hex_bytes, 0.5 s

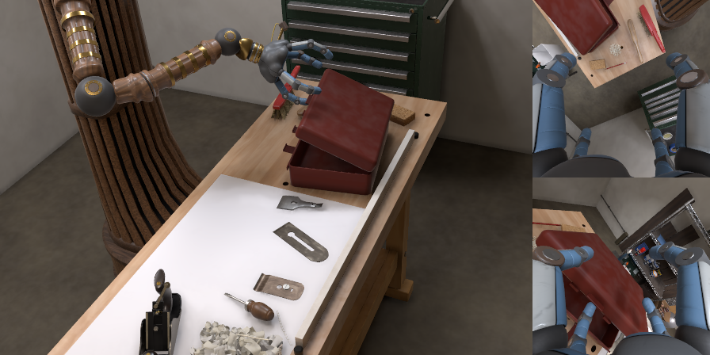R 65 930 1692, 89 44 -9, -10 0 -100, 134, tips 0 -77 179, 77 0 179, 0 77 179, -92 0 178. L 228 677 2007, 0 100 -1, -99 0 16, 195, tips 0 110 179, 110 0 179, 0 -110 179, -110 0 179. Camera 1215, -6 61 79, 100 9 0

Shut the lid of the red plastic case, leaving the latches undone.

3167AA8F37FE6F28084FD8008008008008008008008008008AD7F68098078087FC800800801000800800800800800800800800800800800800
